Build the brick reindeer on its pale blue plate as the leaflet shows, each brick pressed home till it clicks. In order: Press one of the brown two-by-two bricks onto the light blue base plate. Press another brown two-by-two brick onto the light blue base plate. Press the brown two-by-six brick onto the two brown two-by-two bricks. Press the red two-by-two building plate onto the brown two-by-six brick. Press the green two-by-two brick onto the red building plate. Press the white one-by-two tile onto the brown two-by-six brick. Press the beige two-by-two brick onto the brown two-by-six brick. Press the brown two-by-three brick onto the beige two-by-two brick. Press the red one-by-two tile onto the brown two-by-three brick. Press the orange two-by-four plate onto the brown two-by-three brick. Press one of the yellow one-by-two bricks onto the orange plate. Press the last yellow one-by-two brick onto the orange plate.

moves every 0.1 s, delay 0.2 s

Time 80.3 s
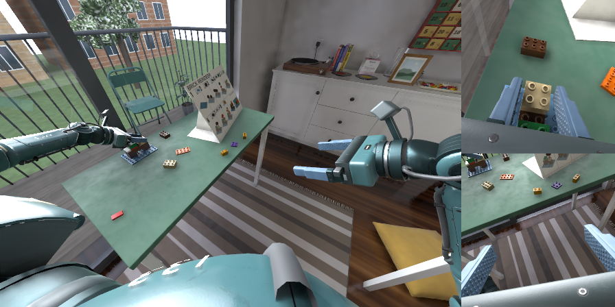C541 R549567318446556563573495568110e606594245 L398605391545557568583500445040e379548283

L528464481501508498500
L539475477502509498500
L545483475502510498500
L547488475502510498500
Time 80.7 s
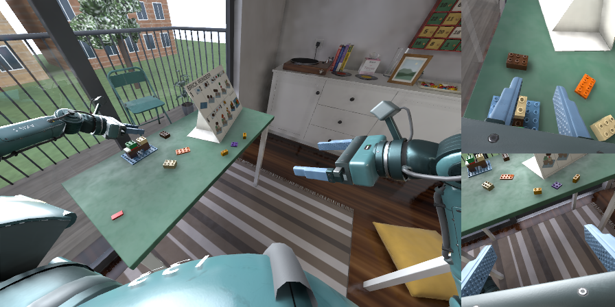C541 R549567318446556563573495568110e606594245 L404591386551556565579500439040e375544277

L547489475502510498500
L547490474502511498500
L547489474501511497500
L548489475502511497500
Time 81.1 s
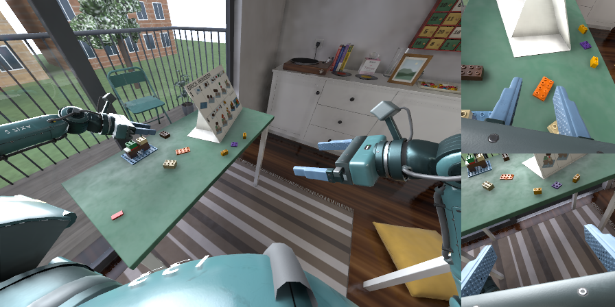C541 R549567318446556563573495568110e606594245 L424584375561553559569501428040e373542271

L548489475502511497500
L547490474501511497500
L547489474501511497500
L548489475501511498500
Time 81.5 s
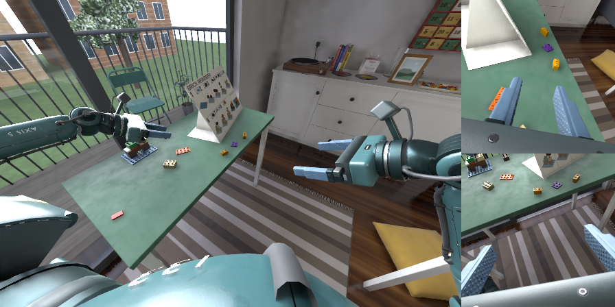C541 R549567318446556563573495568110e606594245 L444580365571549550557500418040e373541271

L547490475501510498500
L547491475501509497500
Re500500500 L546498478501508497500e508502519
L543505482501508498500
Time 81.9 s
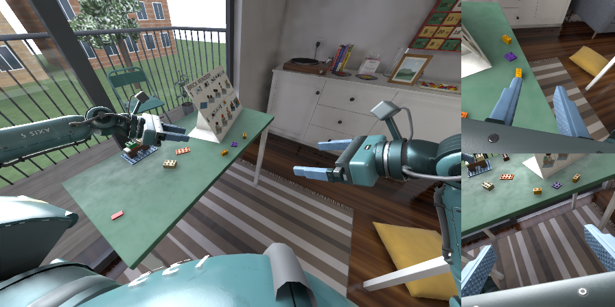C541 R549567318446556563573495568110e606594245 L465575354580546539544500410040e374543274

L530509490501506499500
L516514496
L506510500
hold
